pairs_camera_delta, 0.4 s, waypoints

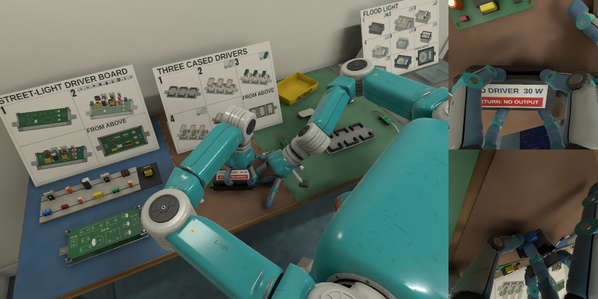R 111 97 857, -61 58 53, -78 -33 -53, 5, tips 0 -8 123, 93 0 111, 0 10 124, -93 0 111. L 47 76 833, 5 68 73, 71 -54 45, 62, tips 0 37 122, 38 0 123, 0 -38 123, -39 0 123. Base. Camera 713, -5 -68 -73

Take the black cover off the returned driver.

R: position x=+0 y=-5 z=-5 rotation rx=+0.0 ry=+0.5 rz=-0.3 grip=-3 thumb thumb_x=+0 thumb_y=-2 thumb_z=+0 index index_x=+3 index_y=+0 index_z=-3 middle middle_x=+0 middle_y=-4 middle_z=-2 ring ring_x=-3 ring_y=+0 ring_z=-3 | L: position x=-14 y=-9 z=-16 rotation rx=-0.1 ry=+0.0 rz=+0.0 grip=-15 thumb thumb_x=+0 thumb_y=-34 thumb_z=-16 index index_x=-47 index_y=+0 index_z=-27 middle middle_x=+0 middle_y=+47 middle_z=-27 ring ring_x=+47 ring_y=+0 ring_z=-26 | base forward=+0 left=+0 turn_left=+0.0
